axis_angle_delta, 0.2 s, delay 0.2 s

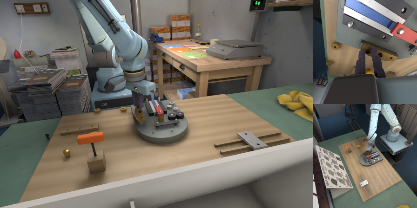R 454 95 78, 0 0 -100, 81 59 0, 15. Camera 1021 46 349, -88 19 -44, 23 97 -4

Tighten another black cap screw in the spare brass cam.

position: 0.5 -0.2 -0.1; rotation: 0.00 0.00 1.00 43.9; gripper: 1.4
